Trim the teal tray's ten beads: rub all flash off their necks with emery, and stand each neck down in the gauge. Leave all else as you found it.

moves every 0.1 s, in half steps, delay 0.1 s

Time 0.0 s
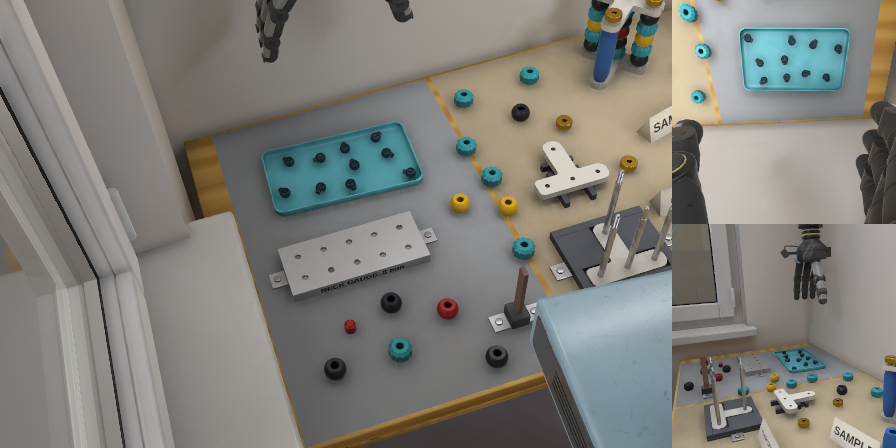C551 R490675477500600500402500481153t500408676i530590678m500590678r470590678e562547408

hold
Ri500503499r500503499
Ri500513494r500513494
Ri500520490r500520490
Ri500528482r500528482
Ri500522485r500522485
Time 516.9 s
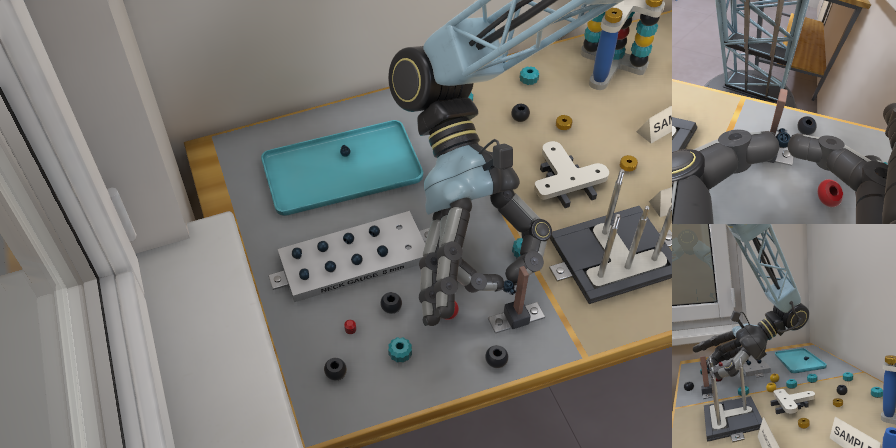C551 R539716399527548417409484461007t500483658i530601674m500514661r470595677e587601410

R500466500
R497482503
R498490504
R500496503500498500500
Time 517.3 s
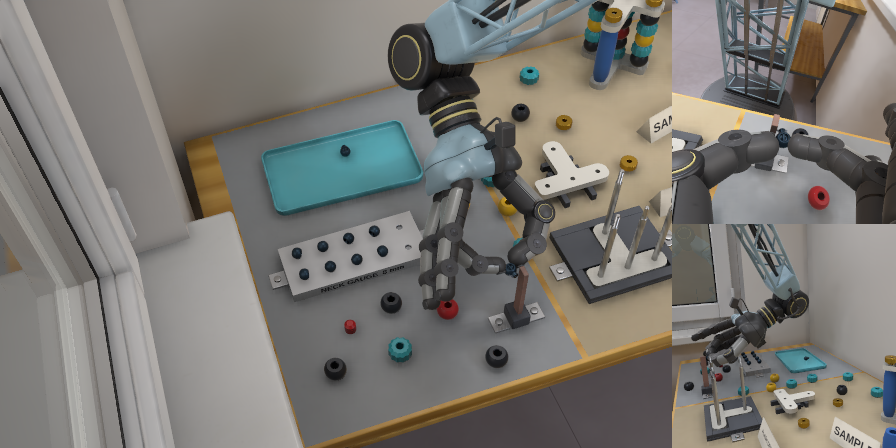C551 R538709399527548417409485462007t500483658i530601674m500514661r470595677e588596407

hold
hold
R503500497497506500500
R504502496496510498500
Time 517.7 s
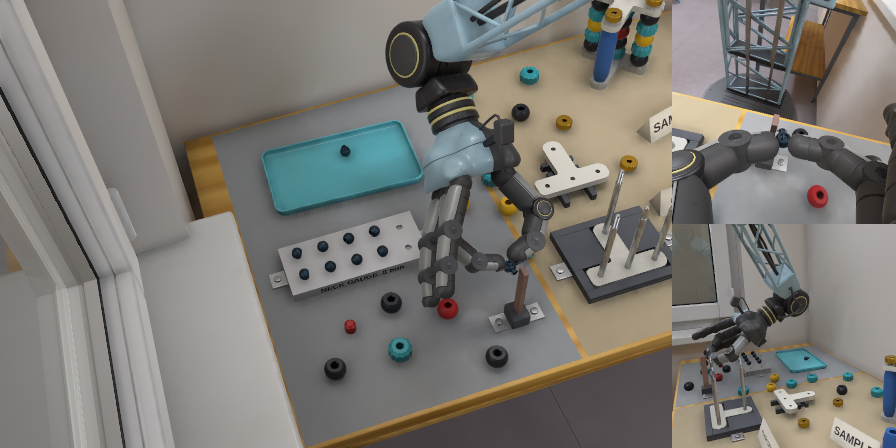C551 R538708399527548417409484461007t500483658i530601674m500514661r470595677e589596407

R506508495496508498500
R504516496
R503530497
R503540500
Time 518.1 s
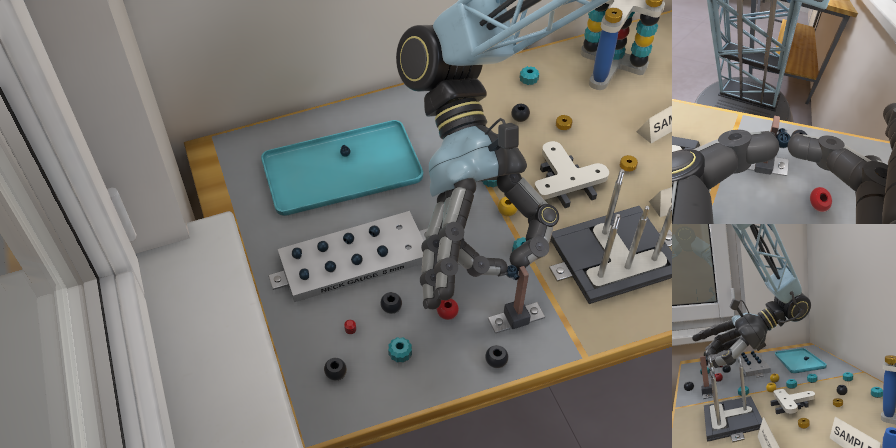C551 R539711398524546415407484466007t500483658i530601674m500514661r470595677e589598409

R503544500
R503544500
R499534501
R497522503
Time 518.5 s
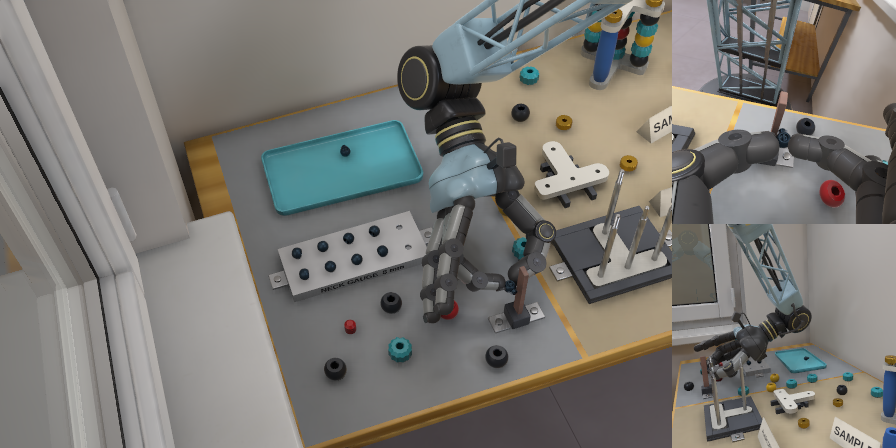C551 R539720398524546414407484466007t500483658i530601674m500514661r470595677e588605412

R497498503
R499476501
R500456500503500500500
R500446500
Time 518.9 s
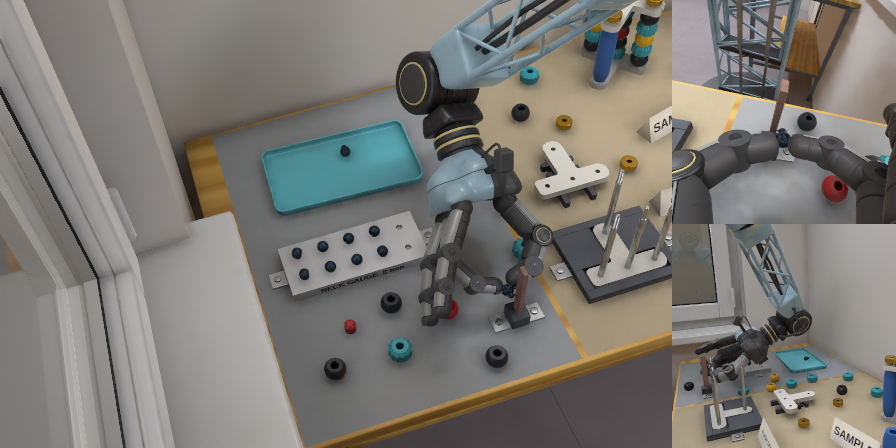C551 R539719399524546414407484466007t500483658i530601674m500514661r470595677e588604412

R501450499500500500500
R504466499
R504490499
R503510497
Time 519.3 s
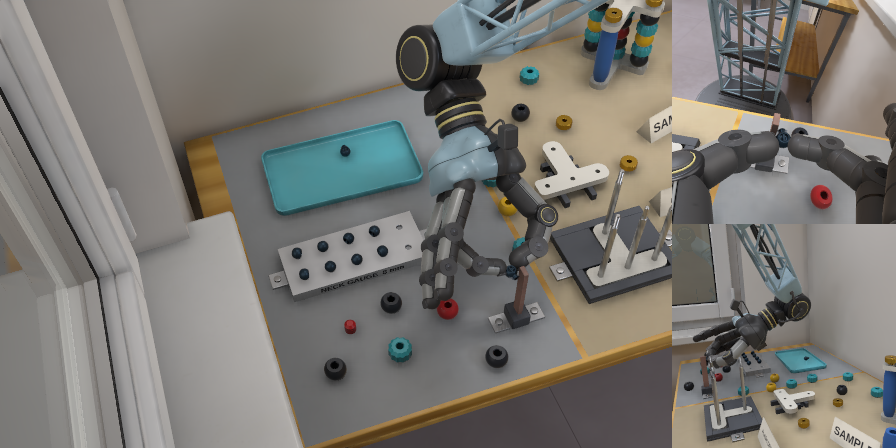C551 R539709399524547415407485466007t500483658i530601674m500514661r470595677e590597408

R501528499
R503540500
R503544500
R501544499
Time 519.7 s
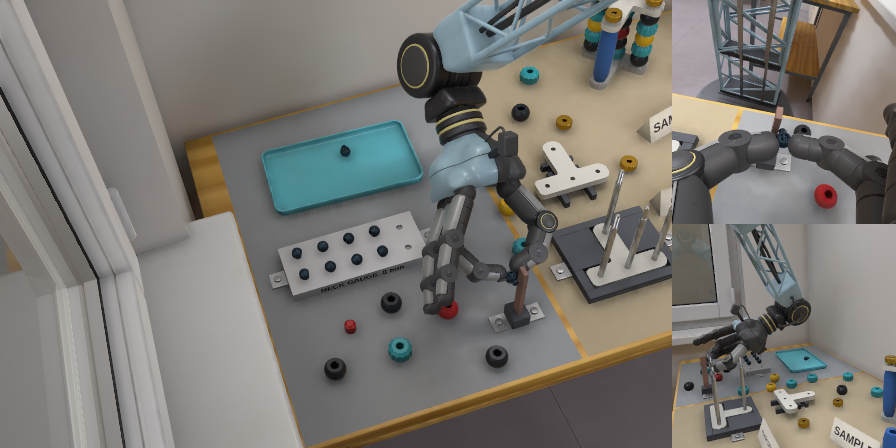C551 R539715399524547415407485466007t500483658i530601674m500514661r470595677e589601411

R500536500
R497524503
R497498503
R497476500
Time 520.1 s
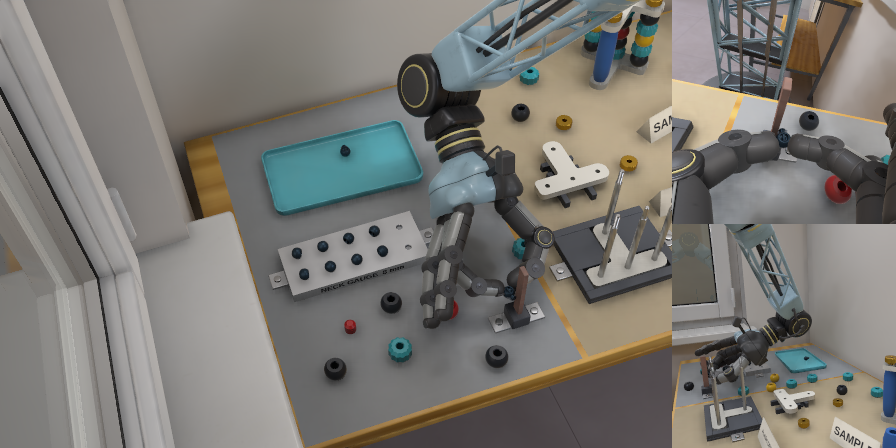C551 R539721399524546415407485466007t500483658i530601674m500514661r470595677e588605412

R500456500
R501446499
R501450499
R501464499
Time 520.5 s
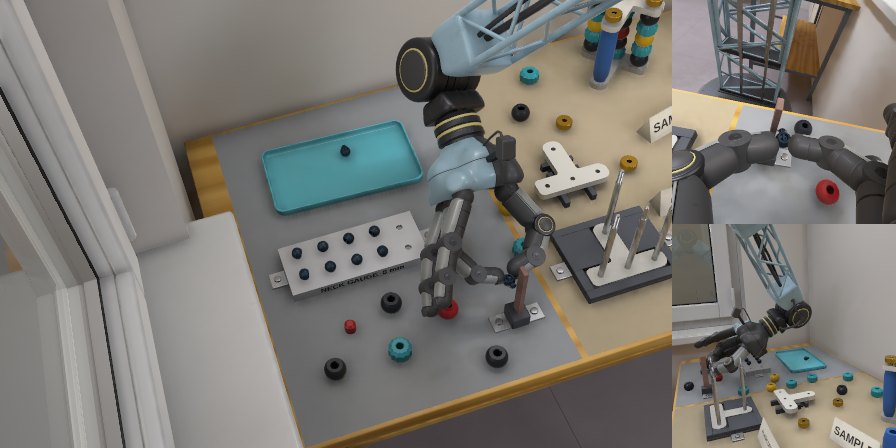C551 R539713399524547415407485466007t500483658i530601674m500514661r470595677e589599410

R503490500
R504510499
R504528499
R501540499
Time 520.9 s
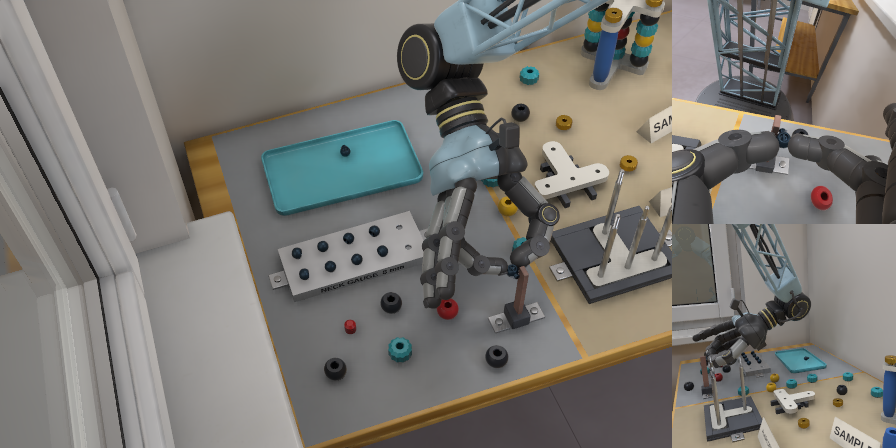C551 R539711399524547415407485466007t500483658i530601674m500514661r470595677e590598409

R501546499
R501546499
R500534500
R496520501
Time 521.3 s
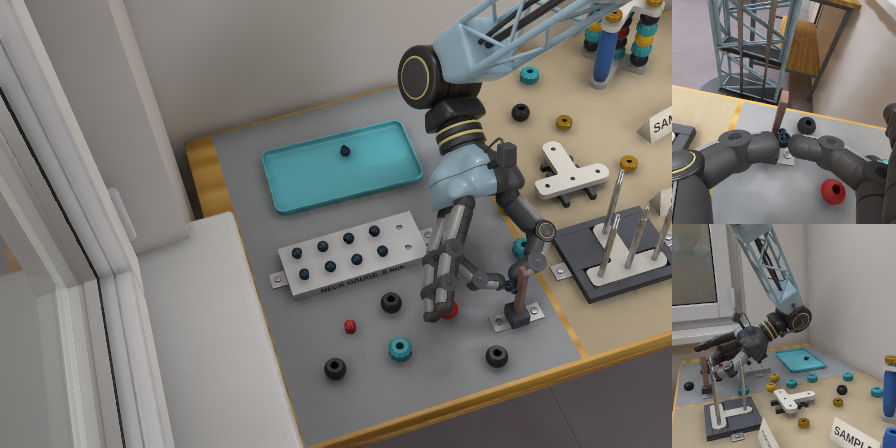C551 R539719399524546415407485466007t500483658i530601674m500514661r470595677e589603411

R496498501
R499476501
R500456500
R500446500
